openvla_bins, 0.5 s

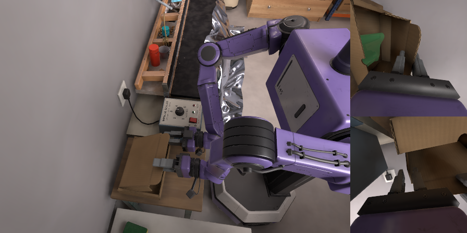R -36 89 871, -98 -3 22, -15 82 -55, 24. L -64 174 755, -98 -5 21, -15 -56 -81, 24. Camera 882, -2 -55 -83

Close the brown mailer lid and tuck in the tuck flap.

136 90 110 126 154 89 65 128 128 128 128 128 128 64
